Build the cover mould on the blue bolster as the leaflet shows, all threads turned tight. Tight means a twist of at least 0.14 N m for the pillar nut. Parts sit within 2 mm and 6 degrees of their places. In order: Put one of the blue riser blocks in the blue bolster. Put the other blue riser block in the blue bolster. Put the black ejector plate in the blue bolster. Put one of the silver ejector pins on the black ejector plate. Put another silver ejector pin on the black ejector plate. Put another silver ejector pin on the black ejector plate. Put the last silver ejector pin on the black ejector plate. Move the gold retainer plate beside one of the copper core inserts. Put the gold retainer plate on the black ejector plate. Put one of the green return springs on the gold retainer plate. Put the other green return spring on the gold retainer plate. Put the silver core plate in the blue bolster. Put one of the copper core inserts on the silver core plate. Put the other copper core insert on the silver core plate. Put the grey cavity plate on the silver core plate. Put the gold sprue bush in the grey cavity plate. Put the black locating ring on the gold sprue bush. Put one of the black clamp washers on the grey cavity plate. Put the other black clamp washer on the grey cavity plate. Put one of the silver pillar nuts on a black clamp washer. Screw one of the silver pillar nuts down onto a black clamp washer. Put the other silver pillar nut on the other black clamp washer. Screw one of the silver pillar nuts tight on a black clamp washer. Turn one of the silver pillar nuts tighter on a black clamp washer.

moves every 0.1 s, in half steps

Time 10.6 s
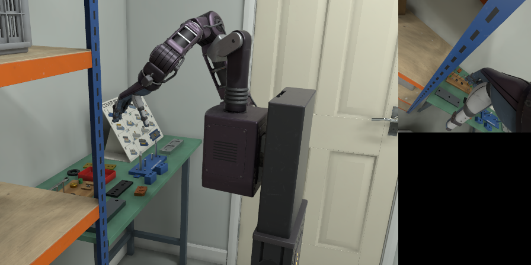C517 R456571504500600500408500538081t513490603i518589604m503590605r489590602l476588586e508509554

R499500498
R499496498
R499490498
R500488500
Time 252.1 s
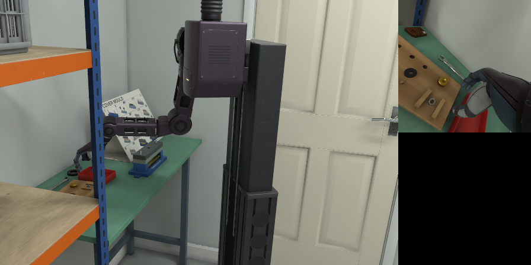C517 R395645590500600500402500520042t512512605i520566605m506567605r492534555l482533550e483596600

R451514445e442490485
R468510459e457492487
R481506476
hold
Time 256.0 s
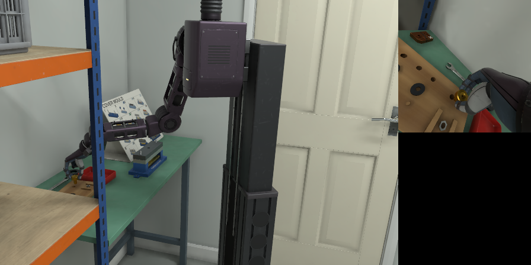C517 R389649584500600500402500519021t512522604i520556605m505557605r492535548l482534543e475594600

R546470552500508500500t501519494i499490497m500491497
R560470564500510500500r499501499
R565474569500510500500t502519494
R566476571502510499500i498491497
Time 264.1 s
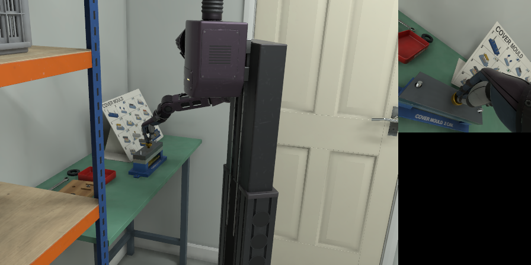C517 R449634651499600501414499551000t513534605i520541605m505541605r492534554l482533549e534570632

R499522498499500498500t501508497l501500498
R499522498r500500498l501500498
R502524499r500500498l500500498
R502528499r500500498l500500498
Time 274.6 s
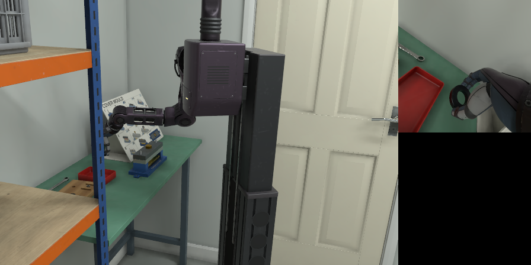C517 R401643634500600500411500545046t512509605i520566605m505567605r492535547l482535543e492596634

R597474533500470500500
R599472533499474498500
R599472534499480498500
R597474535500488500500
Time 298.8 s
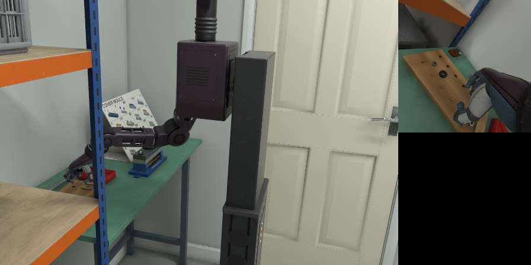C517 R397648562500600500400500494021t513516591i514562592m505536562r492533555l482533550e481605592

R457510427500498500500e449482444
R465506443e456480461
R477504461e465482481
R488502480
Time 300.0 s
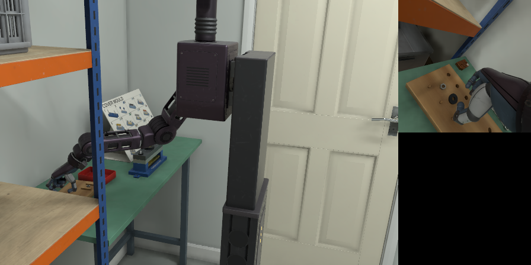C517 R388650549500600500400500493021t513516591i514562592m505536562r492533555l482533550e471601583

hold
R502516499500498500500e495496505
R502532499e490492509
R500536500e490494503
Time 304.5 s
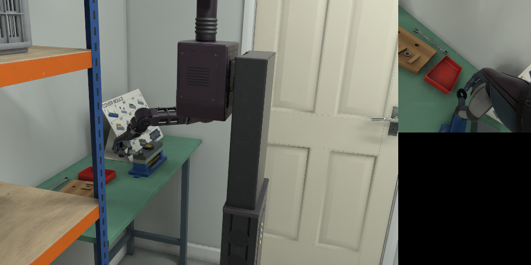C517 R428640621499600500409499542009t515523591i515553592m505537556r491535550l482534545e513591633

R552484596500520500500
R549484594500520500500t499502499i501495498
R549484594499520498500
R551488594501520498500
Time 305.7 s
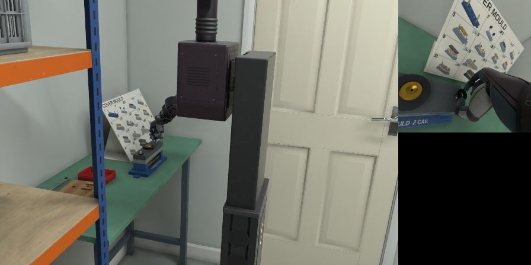C517 R456638673500600500431500572009t514523591i515553592m505537556r491535550l482534545e533565648

hold
hold
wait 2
R499498496
R496498495
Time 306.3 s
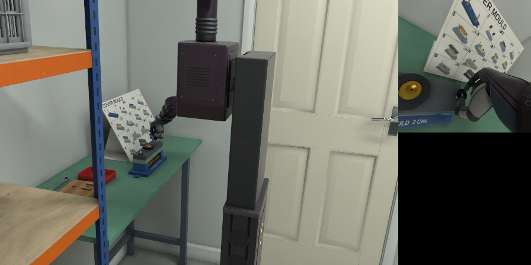C517 R456638673500600500431500572009t514523591i515553592m505537556r491535550l482534545e533565648

hold
R499500498
hold
hold
R500496500497500503500
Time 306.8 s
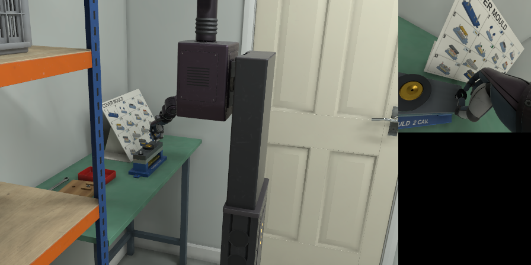C517 R456639673500600500431500572009t514523591i515553592m505537556r491535550l482534545e533565648

R500496500495500505500
R500500500
R499508498501500502500
R499512498
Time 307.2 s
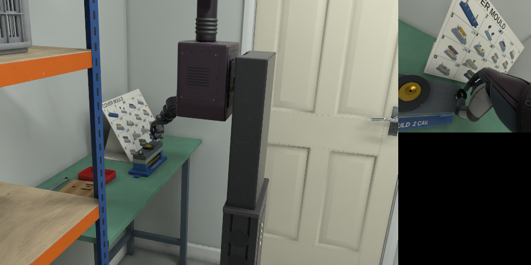C517 R456639673497600499431499572009t514523591i515553592m505537556r491535550l482534545e533565648

R499514498
R499516498
R499516498
hold
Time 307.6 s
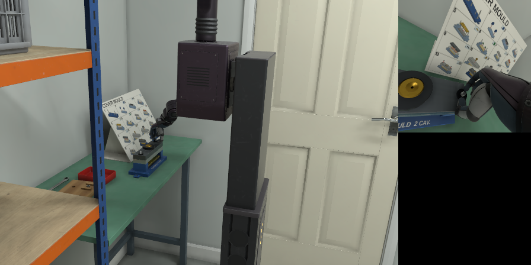C517 R456642673497600499431499572009t514523591i515553592m505537556r491535550l482534545e533568647

R499502496
hold
R499500498
hold
hold
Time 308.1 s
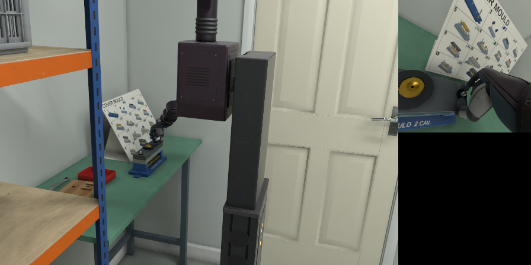C517 R456643673497600499431499572009t514523591i515553592m505537556r491535550l482534545e533569647

R499498498i501497498
Rt500501500i500499500
Rt500499500i500501500
Rt500496500i500503500
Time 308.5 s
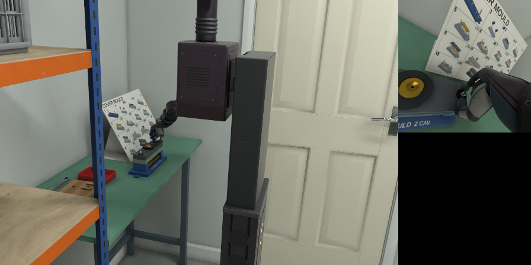C517 R456643673497600499431499572010t514523591i515554592m505537556r491535550l482534545e533569647

Rt499494500i499506500
Rt499494500i498508500m500500503r500499502l500500501
Ri499506500m500500504r500498503l500500502
Rm500500504l500500503
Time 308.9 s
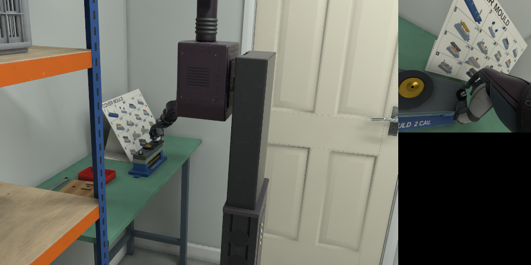C517 R456643673497600499431499572020t513516591i514561592m505536559r491534551l482534546e533569647

Rm500500503r500499503
Rm500500502
Rl500500501
Rr500501501
hold
R499496498l501500501
R499484498r500500501
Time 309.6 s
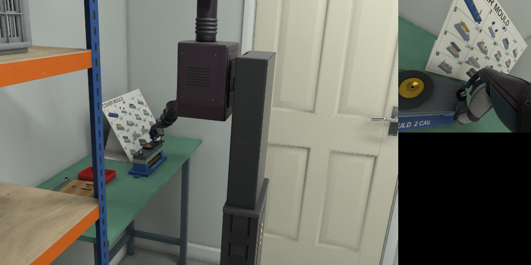C517 R456642673497600499431499572021t513516591i514562592m505536562r491534555l482534549e533568647

R499474496500498500500t501505500i500495500l501499501
R494478485500490500500t500503499i500497499r500500499l500499500
R484488471500482500500t501504500i501497500r501500500
R469492449502474499500t500501499i500498499r500500499
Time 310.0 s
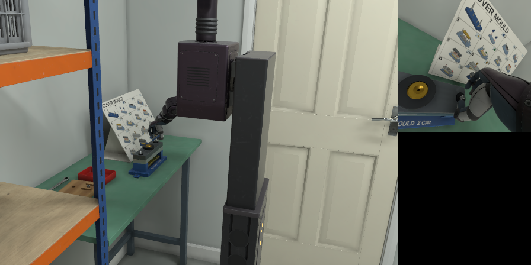C517 R455639671497600499427499568016t514519590i514559591m505536562r491534555l482533550e533565648

R457490427502470499500t500502500i500499500r500500501
R451492414500470500500t500500499i500498500r499500500
R448496411500472500500t500501500i500500501r500500501
R445500407502474499500t500501500i500498500r500500499
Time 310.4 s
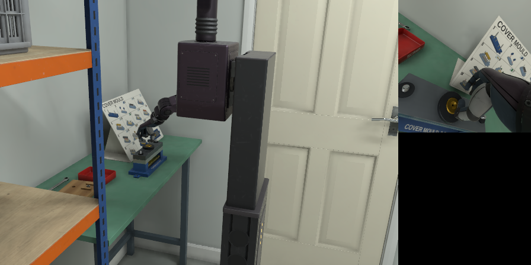C517 R444637653498600499413498549013t514521590i514557592m505536562r491534555l482533550e529571647

R445504407500478500500t500500501i500501500r501500500
R447506407500482500500r500500501
R447506407500486500500i500501500r500500501
R447510409500490500500
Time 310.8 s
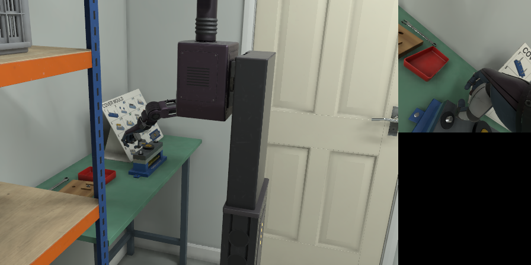C517 R433638635498600499407498537013t514521591i514558592m505536562r492534556l482533550e520583640

R448516411499494498500e444552456
R447520409e440552448
R445520409500502500500e440550440
R447520409502506499500e439548432
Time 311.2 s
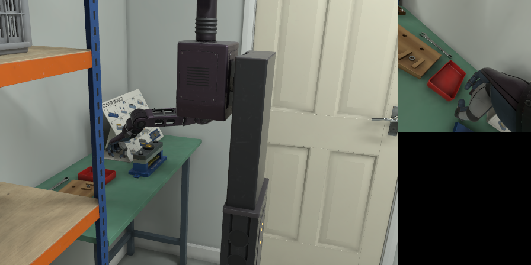C517 R420642613499600499406499534014t514521591i514558592m505536562r492534556l482533550e506595629

R450518410502510499500e440542428
R448520411500512500500
R448520411500516500500
R451518416500520500500
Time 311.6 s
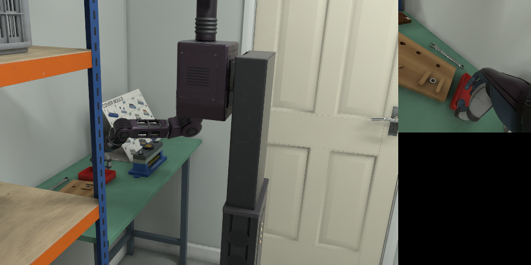C517 R410646597500600500409500541014t514521591i514558592m505536562r492534556l482533550e493603611

R458514425500522500500
R471510448500520500500
R483506469500514500500
R492502486501506502500
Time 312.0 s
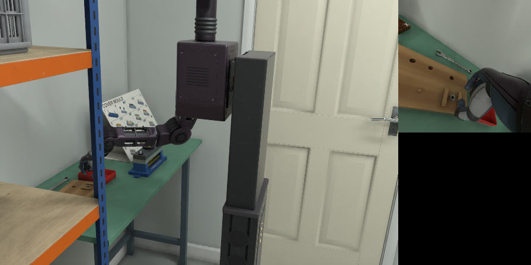C517 R402649583500600500416501554014t514521591i514558592m505536562r492534556l482533550e484605597

hold
R502500499
hold
hold
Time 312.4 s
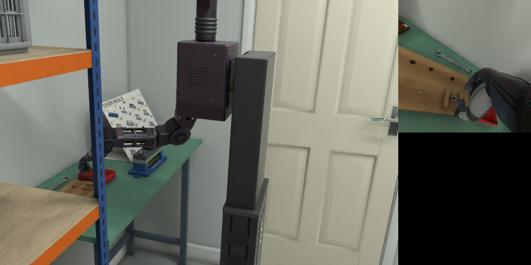C517 R401650582500600500417500556014t514521591i514558592m505536562r492534556l482533550e484605597

hold
hold
R502500499
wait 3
R499516498500496500500
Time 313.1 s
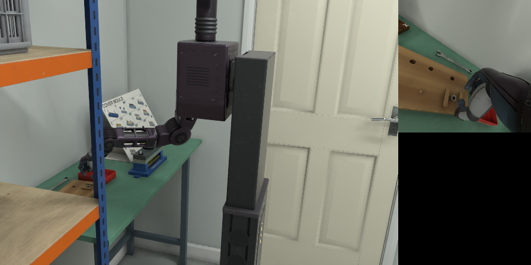C517 R402650582500600500417500555014t514521591i514558592m505536562r492534556l482533550e484605597

R498534499500492500500
R500538500502492499500
R500534500500492500500
R499530498
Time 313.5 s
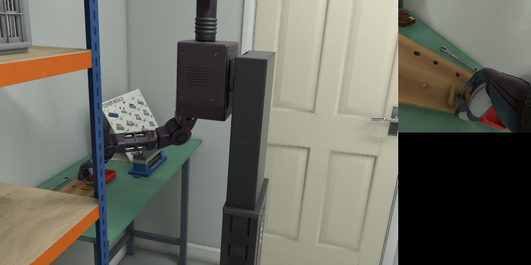C517 R401656582500600500414500551014t514521591i514558592m505536562r492534556l482533550e484605597

R499524498
R501514498
hold
hold
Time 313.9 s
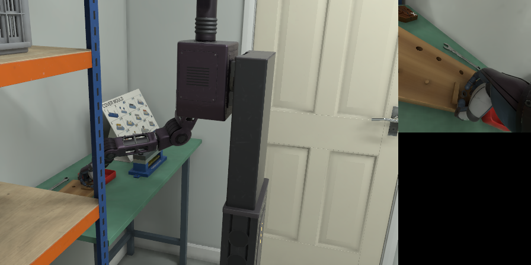C517 R401660582500600500413500550013t514521591i514558591m505536562r492534556l482533550e484606596

Rt501505500i500495501
hold
Ri501495500
Ri500495500
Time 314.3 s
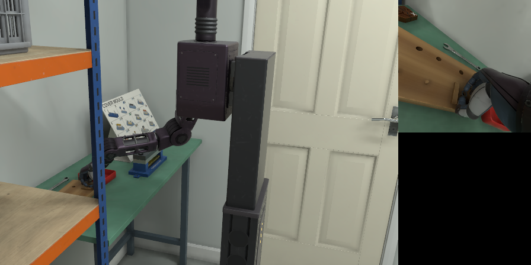C517 R401660582499600500413500550006t515526591i515553591m505536562r492534556l482533550e484606596

Rt500501500i501495500
Rt500502500i501495501
Rt500499500i500499500
Rt500501499i500499499r500500499
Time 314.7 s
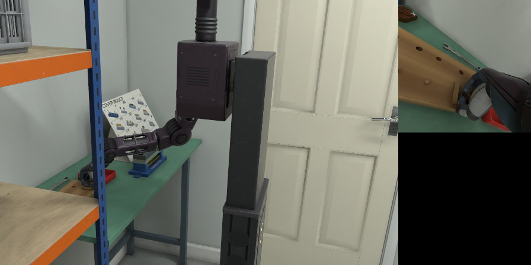C517 R401660582499600500413500550004t514526591i515549592m505536562r492534556l482533550e484606596

Rm500500498r500500497l500501498
R499500498t500503499i500497499m500500497l501500498
R499498498r500500497l501500498
R499496498m500500497l500500498
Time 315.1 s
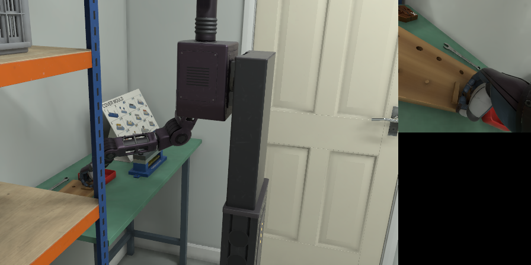C517 R401660582500600500413500550004t514526590i515549591m505536559r492534552l482533547e484606596

hold
hold
Rt501503499r500501499l500501499
R499498498
hold
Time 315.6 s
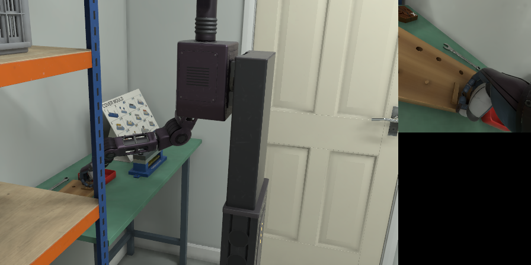C517 R401660582500600500413500550004t515527590i515549591m505536557r492534551l482534546e484606596

R501496498
R501490498e498498509
R502484501
R515476517502498499500
